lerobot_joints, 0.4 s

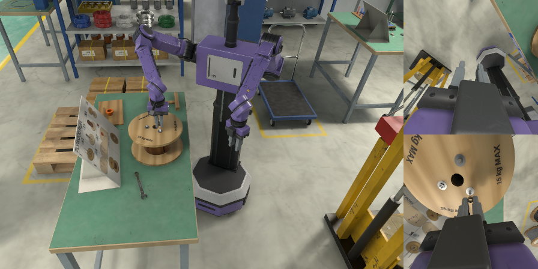R joints 128 34 45 96 -36 -81 -136, 528 -187 1064, 0 0 -100, -40 92 0, 12. L joints 144 -2 4 82 19 -72 -1, 573 213 1114, 0 0 -100, -44 -90 0, 28. Torso joints 827. Base. Camera 1500 407 1981, -71 -27 -66, -38 92 3
{"right_j1.pos": 127.8, "right_j2.pos": 33.8, "right_j3.pos": 45.4, "right_j4.pos": 96.2, "right_j5.pos": -36.4, "right_j6.pos": -81.1, "right_j7.pos": -136.3, "right_grip.pos": 13, "left_j1.pos": 143.6, "left_j2.pos": -1.7, "left_j3.pos": 3.7, "left_j4.pos": 82.4, "left_j5.pos": 18.8, "left_j6.pos": -71.9, "left_j7.pos": -1.5, "left_grip.pos": 30, "t1.pos": 826.7, "forward.pos": 0.0, "left.pos": 0.0, "turn_left.pos": 0.0}

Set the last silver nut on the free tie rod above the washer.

{"right_j1.pos": 126.2, "right_j2.pos": 34.0, "right_j3.pos": 44.7, "right_j4.pos": 96.8, "right_j5.pos": -38.8, "right_j6.pos": -78.5, "right_j7.pos": -136.7, "right_grip.pos": 0, "left_j1.pos": 143.6, "left_j2.pos": -1.8, "left_j3.pos": 3.7, "left_j4.pos": 82.3, "left_j5.pos": 18.8, "left_j6.pos": -72.0, "left_j7.pos": -1.5, "left_grip.pos": 30, "t1.pos": 826.6, "forward.pos": 0.0, "left.pos": 0.0, "turn_left.pos": 0.0}
